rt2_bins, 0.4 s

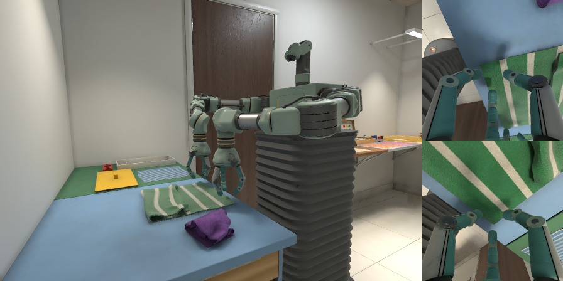R 497 -126 849, 0 0 -100, 27 -96 0, 44, tips 0 -30 147, 26 15 146, -26 15 147. L 495 100 850, 0 0 -100, 96 27 0, 44, tips 0 30 147, 26 -15 146, -26 -15 146. Base. Camera 855 727 1104, -43 -89 -11, -90 44 -2

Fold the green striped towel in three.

0 128 128 108 128 128 128 177 128 128 128 128 128 128 128 128 128 128 128 108 128 128 128 177 128 128 128 128 128 128 128 128 128 128 128 128
